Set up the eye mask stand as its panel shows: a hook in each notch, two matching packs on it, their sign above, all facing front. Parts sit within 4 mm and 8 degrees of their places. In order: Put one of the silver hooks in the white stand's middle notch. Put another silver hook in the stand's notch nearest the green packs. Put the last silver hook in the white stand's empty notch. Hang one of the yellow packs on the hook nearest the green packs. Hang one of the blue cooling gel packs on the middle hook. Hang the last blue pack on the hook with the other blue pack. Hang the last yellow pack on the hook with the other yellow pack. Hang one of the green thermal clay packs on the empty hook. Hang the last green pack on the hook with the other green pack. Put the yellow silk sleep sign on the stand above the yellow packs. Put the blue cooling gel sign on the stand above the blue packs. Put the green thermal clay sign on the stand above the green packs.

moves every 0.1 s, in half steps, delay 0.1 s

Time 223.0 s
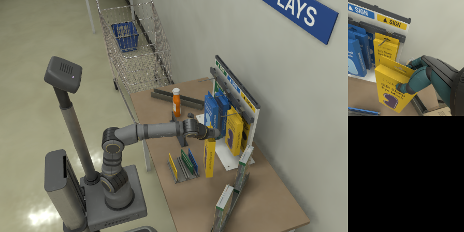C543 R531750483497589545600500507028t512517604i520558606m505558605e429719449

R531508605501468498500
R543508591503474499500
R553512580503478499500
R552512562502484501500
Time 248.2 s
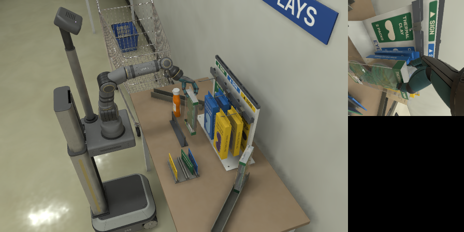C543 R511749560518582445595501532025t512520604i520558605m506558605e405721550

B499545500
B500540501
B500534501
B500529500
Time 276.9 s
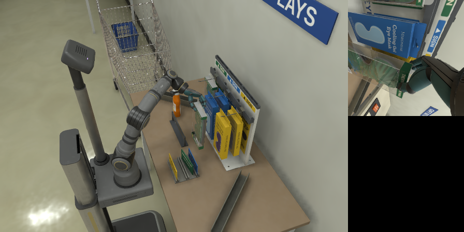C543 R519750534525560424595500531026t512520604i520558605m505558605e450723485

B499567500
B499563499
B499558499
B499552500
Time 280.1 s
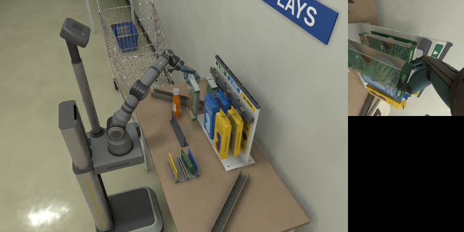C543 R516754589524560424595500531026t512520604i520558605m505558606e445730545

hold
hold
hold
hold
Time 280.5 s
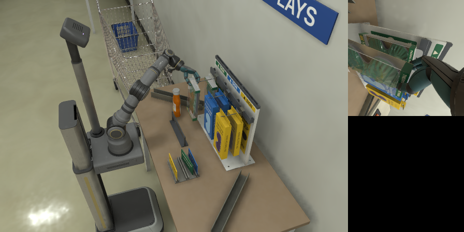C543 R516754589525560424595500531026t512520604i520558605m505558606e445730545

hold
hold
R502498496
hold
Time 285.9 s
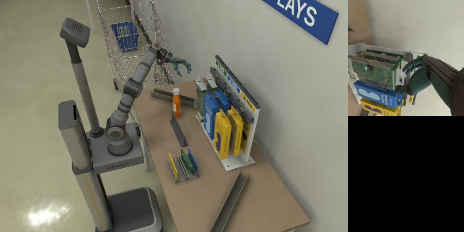C543 R504745602542565437588487545039t512514604i519565605m506565605e436726543

B445497499
B442497499
B444497500
B453497500
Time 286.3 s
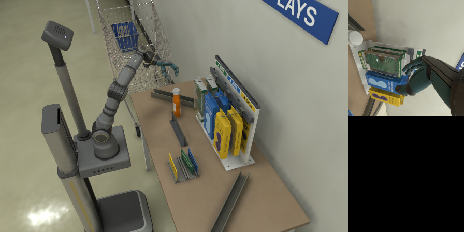C543 R483744594542565437588487545039t512514604i519565605m506565605e416726536

B466498500
R507502499 B482499500
hold
hold
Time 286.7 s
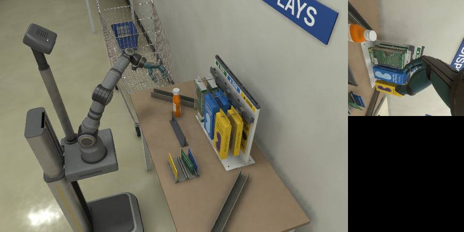C543 R468744589542565437588486545039t512514604i519565605m506565605e402726531

hold
hold
hold
hold
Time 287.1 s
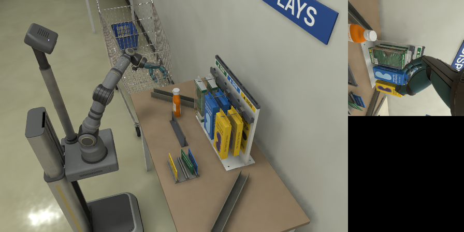C543 R469744589542565437588487545039t512514604i519565605m506565605e402726531

R505504489502500501500t501501500i501499500m500499500
R506512476505500504500t501507500i501493500m500494500
R509526454508502508500t501512500i500488500m500488500
R513540434513502510500m500489500
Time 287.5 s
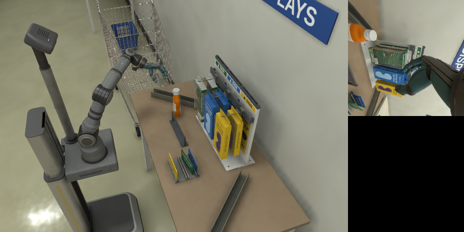C543 R469745588542566437588487545036t513515604i520563605m506564605e402725530

R516550418516504513500t500503500i499498500m499499500
R516556407518504514500i500498500m500499500
R515558411517504516500t500502500m500498500e363472519
R515554419513504514500i500496499
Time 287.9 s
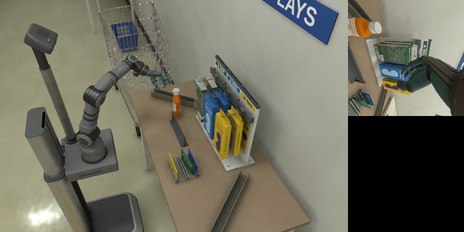C543 R471752577536573442590489543021t513523604i520555605m505557605e392721522

R517546431513504510500t500501500i500498500m500498500
R516538437514504508500t500501500i500498500
R519542425516504509500t500505499i500497499m500498499
R520552408517504512500t500501500i500499500m500499500
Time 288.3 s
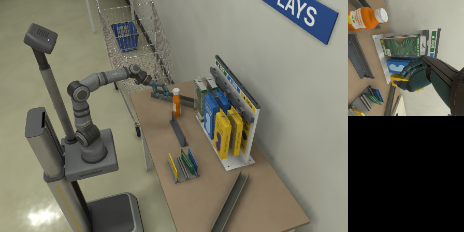C543 R473761565530579447591492540016t513524604i520552605m506553605e373719531

R523564392514504513500t500505499i500498499m500497499
R524572384512504512500t499498501i500502501m500501501
R523576381509506510500t499499501m500501501
R523578381
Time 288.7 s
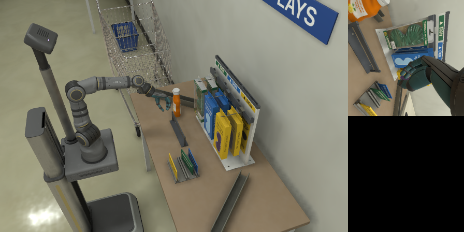C543 R476770550524585453592495538010t513528604i520550605m506552605e370719531

R520578382500506504500i500501500
R520578382495504502500
R522578383493504501500
R522578383491504500500
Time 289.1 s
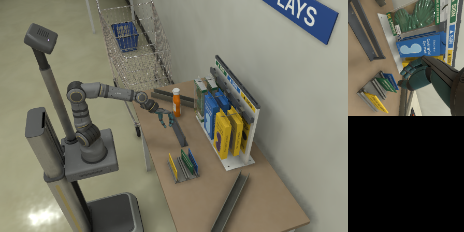C543 R479783531520586454594497535014t512526605i520552605m506553606e373718528

R521580385492504499500
R521582387492504499500
R519580397494504499500
R517574409494502499500
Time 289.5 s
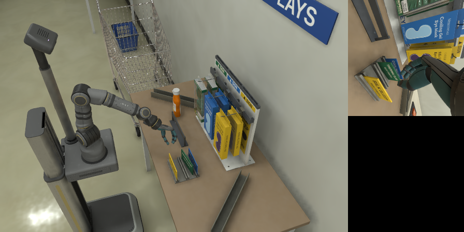C543 R483796511519584449595499533014t512526605i520552605m506553606e381718521

R514560428494502499500
R511544450
R506526470
R505512485
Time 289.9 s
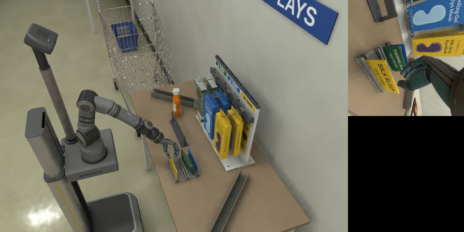C543 R485807498518583446595500531014t512526605i520552605m506553606e389720512

hold
hold
hold
hold
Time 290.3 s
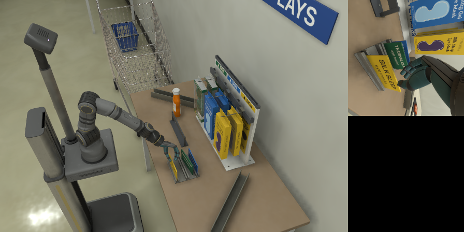C543 R485808497518582446595500531014t512526605i520552605m506553606e390721511

hold
hold
hold
Re501500492
R502500501
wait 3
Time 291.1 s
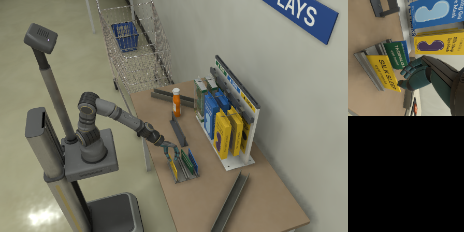C543 R485808497518582446595500531014t512526605i520552605m506553606e391721510

R500502500
R500510500499500502500
R500520500
R500534500
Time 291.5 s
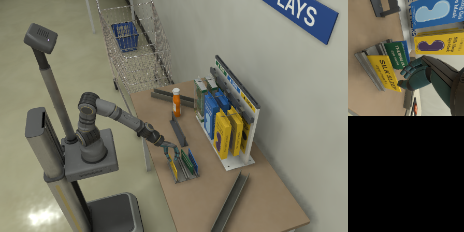C543 R485809497518582446595500531014t512526605i520552605m506553606e391721510

R500542500
R500542500
R500532500t500504500i500497500m500496500
R500520500498500499500t500506500i500495500m500494500
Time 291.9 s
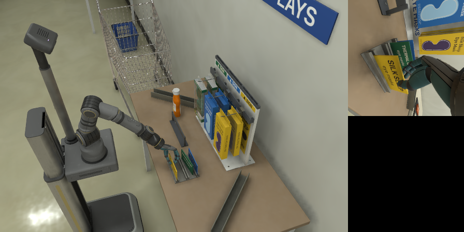C543 R485815497517582446595501531014t512526605i520552605m506553606e394723506

R500512500t500506500i500495500
Rt500506500i500494500m500494500
Rt500506500i500494500m500494500
Rt500502500i500494500m500496500
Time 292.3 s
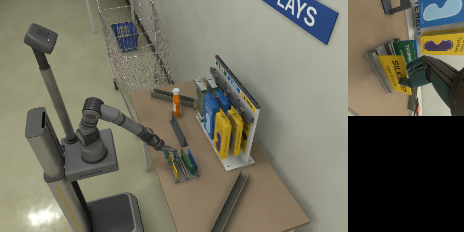C543 R485817497518582445595500531002t512532605i520547606m506547606e396724504

Rt501505498i499498499m499498498
Rt502510496i499497498m499497497
Rt502512495i499497497
hold
